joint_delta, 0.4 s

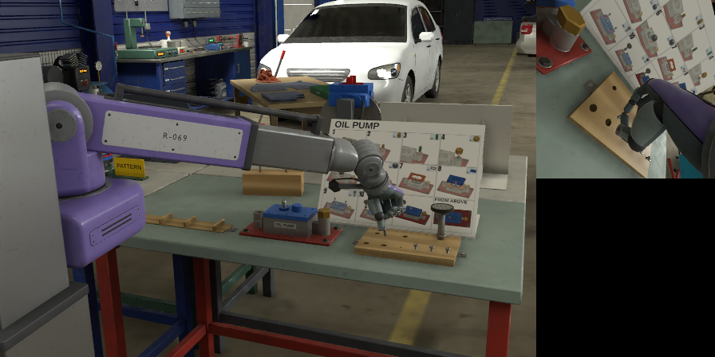R joints 49 77 155 27 -46 -67, 563 -501 54, -1 -24 -97, 100 0 -1, 0, tips 18 37 104, 20 56 103, 6 33 79, -8 29 71, -17 31 62. Torso joints 659. Base. Camera -799 -708 563, 90 34 -27, 34 -94 -3

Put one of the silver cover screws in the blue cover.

R417524455463470570501t500501499i500497498m500500500r500500499l500500501 B500500500
